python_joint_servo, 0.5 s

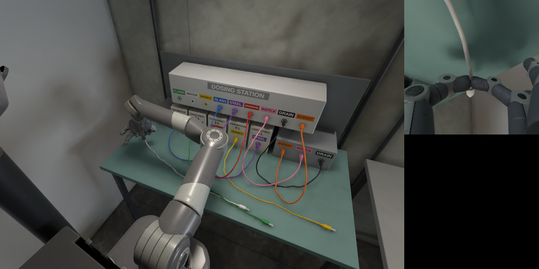R joints -1 83 96 92 -126 91 -69, 519 537 903, 24 34 -91, -74 67 6, 0, tips 0 -13 158, 30 94 176, 0 7 161, -30 107 171. Torso joints 677. Base. Camera -73 -213 1648, 65 40 -65, 50 -86 -2
arm.servo_j([-0.025, 1.456, 1.676, 1.609, -2.200, 1.594, -1.202])
arm.gripper.move(0.000)
arm.move_thumb(0.000, -0.013, 0.158)
arm.move_index(0.030, 0.094, 0.176)
arm.move_middle(0.000, 0.007, 0.161)
arm.move_ring(-0.030, 0.107, 0.171)
torso.move(0.677)
base.move(0.000, 0.000, 0.000)

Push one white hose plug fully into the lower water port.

arm.servo_j([-0.109, 1.425, 1.628, 1.477, -2.336, 1.691, -0.915])
arm.move_thumb(0.000, 0.007, 0.144)
arm.move_middle(0.000, -0.025, 0.135)
arm.move_ring(-0.030, 0.108, 0.171)
